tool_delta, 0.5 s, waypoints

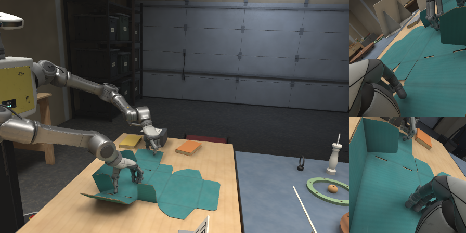R -180 583 946, 1 100 1, 66 -1 75, 88, tips 10 -2 134, 25 100 136, 6 104 135, -12 105 131. L -99 585 1255, 11 98 -18, -52 21 83, 28, tips 15 -20 122, 17 -82 123, 6 -47 80, -11 -43 72. Base. Camera 601, 1 29 96, 100 -4 0

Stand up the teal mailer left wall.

R501498512501501500498t500502500i500502500m500499500r500500500 L510482492496500500499t501500500m500500500r500500500 B500500500
